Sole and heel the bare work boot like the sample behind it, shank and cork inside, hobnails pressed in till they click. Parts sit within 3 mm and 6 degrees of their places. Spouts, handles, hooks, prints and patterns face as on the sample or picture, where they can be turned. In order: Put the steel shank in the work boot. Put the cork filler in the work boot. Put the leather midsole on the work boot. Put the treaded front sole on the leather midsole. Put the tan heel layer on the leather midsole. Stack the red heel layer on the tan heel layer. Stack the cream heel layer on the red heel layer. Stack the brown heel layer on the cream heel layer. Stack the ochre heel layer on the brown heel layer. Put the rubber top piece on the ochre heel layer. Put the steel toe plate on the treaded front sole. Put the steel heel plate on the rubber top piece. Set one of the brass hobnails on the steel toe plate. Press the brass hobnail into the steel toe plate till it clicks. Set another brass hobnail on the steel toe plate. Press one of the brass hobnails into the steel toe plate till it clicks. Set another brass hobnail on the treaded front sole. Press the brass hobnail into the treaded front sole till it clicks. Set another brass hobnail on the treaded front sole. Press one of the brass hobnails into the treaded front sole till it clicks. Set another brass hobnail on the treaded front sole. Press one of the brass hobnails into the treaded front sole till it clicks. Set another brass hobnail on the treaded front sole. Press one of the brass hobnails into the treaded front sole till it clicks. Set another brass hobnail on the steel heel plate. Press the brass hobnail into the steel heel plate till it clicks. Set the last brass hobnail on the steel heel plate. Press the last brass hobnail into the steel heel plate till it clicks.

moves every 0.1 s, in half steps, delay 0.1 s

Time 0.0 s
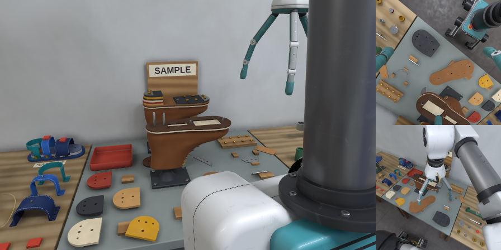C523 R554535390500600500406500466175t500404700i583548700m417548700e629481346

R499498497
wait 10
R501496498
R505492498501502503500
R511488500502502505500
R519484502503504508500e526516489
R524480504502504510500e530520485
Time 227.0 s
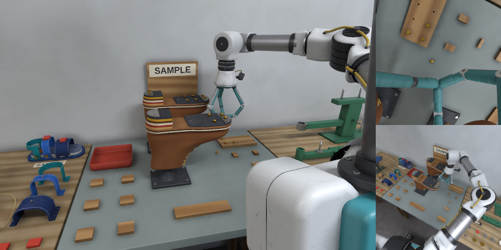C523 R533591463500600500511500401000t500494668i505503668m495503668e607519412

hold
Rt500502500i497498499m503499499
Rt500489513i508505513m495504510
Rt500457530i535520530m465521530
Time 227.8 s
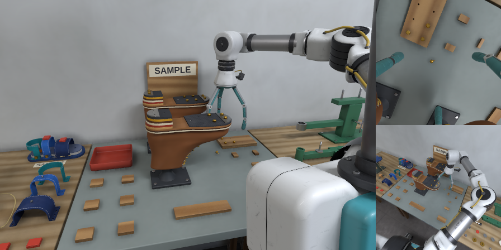C523 R533591463500600500511500401159t500414702i575543702m426543702e607519412

Rt500493498
hold
hold
R499502497t500504500i497498500m503498500
R498506499t500510500i492495500m508495500
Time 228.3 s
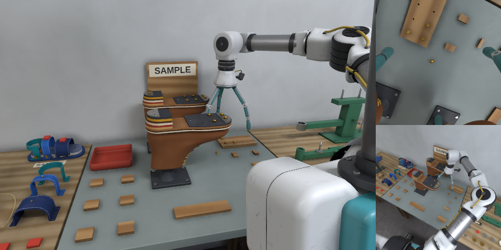C523 R533591463500600500511500401175t500404699i583548700m417548700e607519412

R497512501t500513500i490494500m510494500
R497514501t500512500i491495499m509495499
R495518502t500512500i491495499m509495499
R495522502t500512500i490494500m510495500
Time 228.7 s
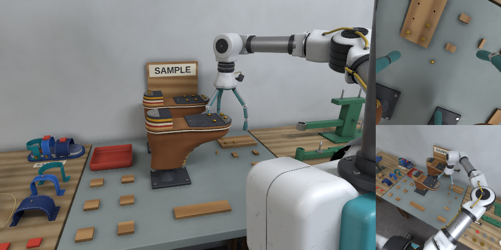C523 R532593464500600500511500401151t500419699i571541700m428541700e606520413

R494526504t500512500i489494500m511494500
R493530506t500512500i489494500m511494500
R492534508t500512500i489494500m510494500
R492538508t500512500i489494500m511494500
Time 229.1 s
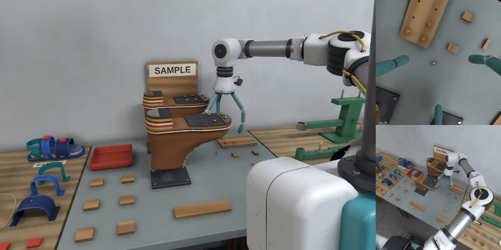C523 R532598465500600500511500401119t500436699i557533699m442534699e605522413

R492540508t500512500i489494500m511494500
R492542508t500512500i489494500m511494500
R492542508t500512500i490494500m510494500
R492540508t500512500i490494500m510494500
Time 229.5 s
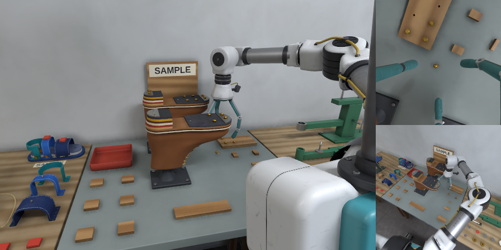C523 R530605467500600500511500401086t500452699i543525699m456526699e604526415

R492536508500500500500t500512500i490494500m510494500
R491532505t500505500i491494500m510494500
R493528506t500504500i496497500m504497500
R494526504t500501500i499500500m500499500
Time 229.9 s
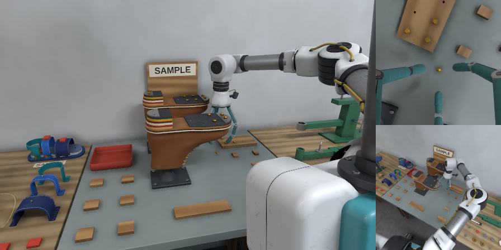C523 R529611468500600500511500401056t500467700i530517699m469518699e602529416

R497520503t500506499i495497499m505497499
R495516502t500501500i498499500m502499500
R496512500t500503500i496498500m504498500
R498508499t500498501i501501501m499501501
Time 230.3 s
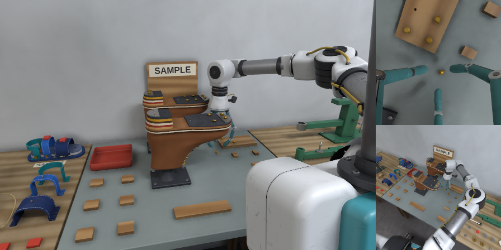C523 R529616469500600500511500401047t500471699i526515699m473515699e601531417

R498504499t500498500
Ri502501500m499501500
R499498497
hold
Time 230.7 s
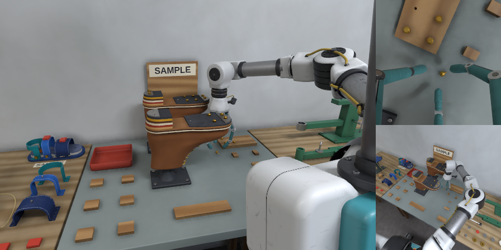C523 R528617470500600500511500401050t500468699i527516700m473516700e600532417

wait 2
R500494496500492500500
R500490496500482500500
R501484494500466500500
R499482491500454500500
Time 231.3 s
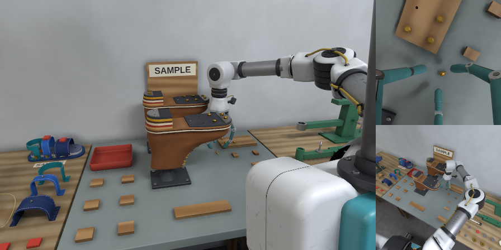C523 R528617469500600500514500401050t500468699i527516699m473516699e601532417

R499486491500442500500
R497494492500436500500e497504501
R495502496500436500500
R493508497500442500500
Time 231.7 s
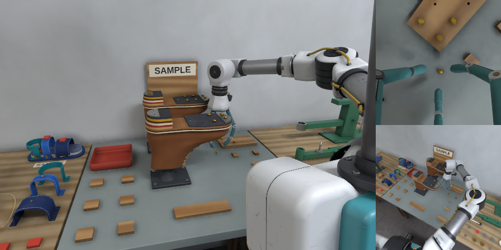C523 R528615469500600500543500410050t500468699i527516699m473516699e601532417

R493510497500456500500
R494510498500468500500
R497506497500482500500
hold
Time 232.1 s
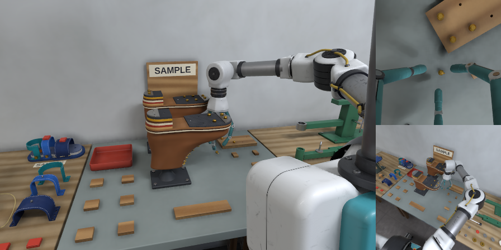C523 R527617469500600500567500426050t500468699i527516699m473516699e600533417

R499498497
hold
hold
R499502497t500505500i495497500m505497500
R499506497t500511500i491494500m509494500
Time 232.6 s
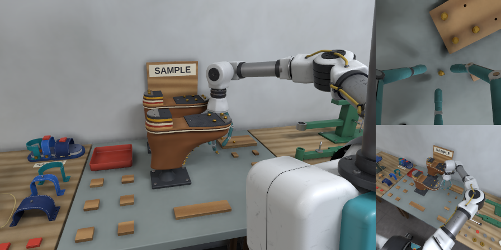C523 R527617469500600500570500428050t500468699i527516699m473516699e600534417

R499510497t500512500i490494500m510494500
R499510497t500502500i499500500m501499500
R499510497t500504499i494497498m506497498
R499510497t500502500i498499500m502499500
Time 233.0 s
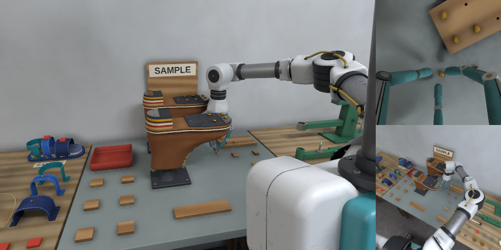C523 R527619469500600500570500428029t500480699i518510699m482510699e600534417

R499514497t500504501i497498501m503498501
R499518497t500503501i498499501m502499501
R500520496t500504499i495497499m505497499
R500516496t500501500i498499500m501499500
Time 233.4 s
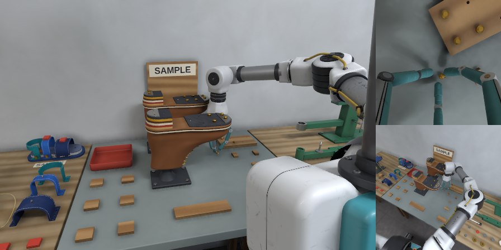C523 R527621469500600500570500428021t500483700i515509700m485508700e600536418

R499510497
hold
hold
Rt500503500i498498500m503499500
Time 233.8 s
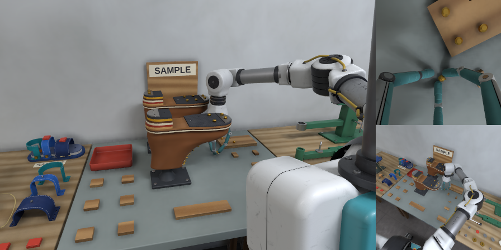C523 R527624469500600500570500428017t500485700i513508700m487507700e600537418

Rt500505500i496497500m505498500
Rt500506500i496497500
Rt500505500i499500500m501500500
Rt500505500
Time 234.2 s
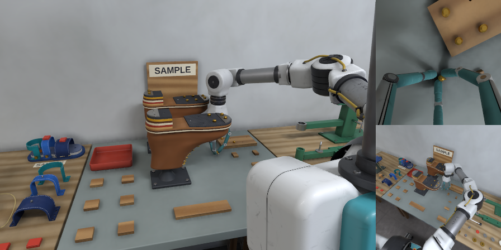C523 R527624469500600500570500428010t500491700i511506700m489506700e600537418

Rt500506500
Rt500502499i496498499m504498499
Rt500502498i493497498m507496498
Rt500503499i492496498m508496498
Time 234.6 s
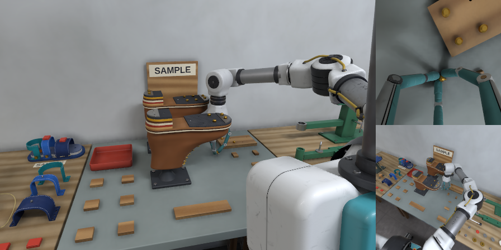C523 R527624469500600500570500428007t500495699i511506700m489506700e600537418

Rt500503499
hold
hold
R499492497
